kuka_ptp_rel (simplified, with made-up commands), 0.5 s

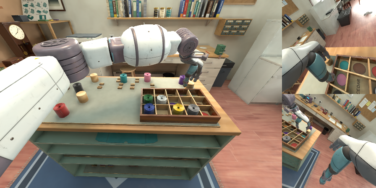R joints 36 81 48 116 88 -103 20, 511 -557 337, 0 0 -100, 100 0 0, 119, tips 21 -14 152, 30 130 154, 6 130 155. L joints 130 11 -88 83 77 -59 29, 808 -242 119, 0 -2 -100, -68 74 -2, 68, tips 21 -14 154, 30 -101 154, 5 -102 155. Torso joints 288. Base. Head 4 38. Camera 262 6 431, 79 6 -61, 7 -100 0

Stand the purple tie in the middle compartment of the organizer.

L: PTP_REL {A1 -1.58, A2 -10.16, A3 1.73, A4 -26.46, A5 5.41, A6 1.61, A7 -15.63}
L: GRIP(68.3)
